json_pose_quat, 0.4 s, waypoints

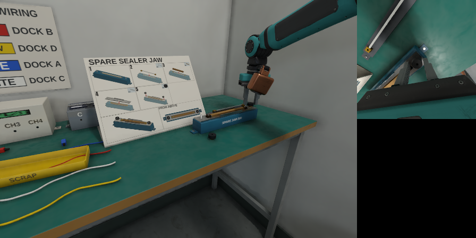R 619 -207 73, 0 0 -100, -61 -79 0, 35. Camera 230 461 278, 76 -54 -37, -58 -81 -1
{"arm": {"position": [0.619, -0.207, 0.073], "rotation": [0.000, -0.947, 0.321, -0.001], "gripper": 0.035}}

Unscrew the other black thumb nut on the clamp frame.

{"arm": {"position": [0.618, -0.208, 0.074], "rotation": [-0.001, -0.735, 0.678, 0.000], "gripper": 0.034}}
